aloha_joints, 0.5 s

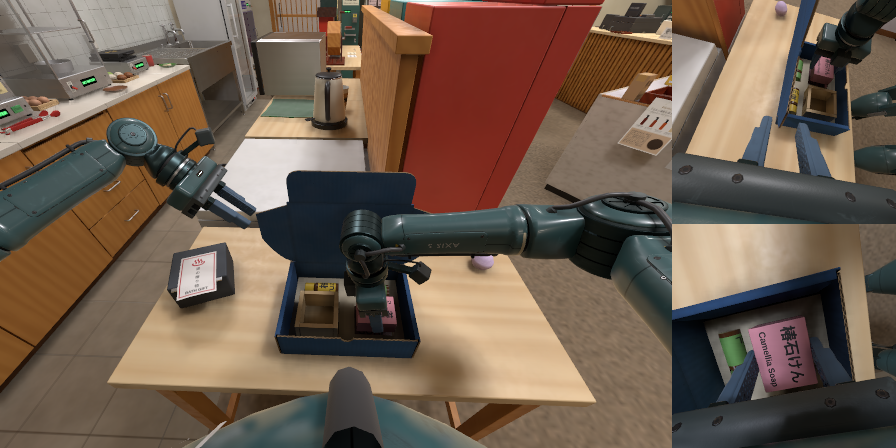R joints 81 19 -100 102 -102 91 -6, 393 -64 62, 0 -20 -98, -100 -1 0, 60. L joints 64 54 -57 89 115 -79 -61, 498 197 210, 0 -72 -70, -100 0 0, 30. Torso joints 401. Base. Camera 113 4 535, 75 3 -66, 4 -100 0
[1.125, 0.947, -0.988, 1.550, 2.003, -1.372, -1.064, 0.27, 1.415, 0.339, -1.741, 1.784, -1.786, 1.586, -0.099, 0.54, 0.401, 0.000, 0.000, 0.000]

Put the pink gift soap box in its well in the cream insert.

[1.125, 0.947, -0.988, 1.550, 2.003, -1.372, -1.064, 0.27, 1.394, 0.331, -1.757, 1.767, -1.808, 1.566, -0.101, 0.53, 0.401, 0.000, 0.000, 0.000]
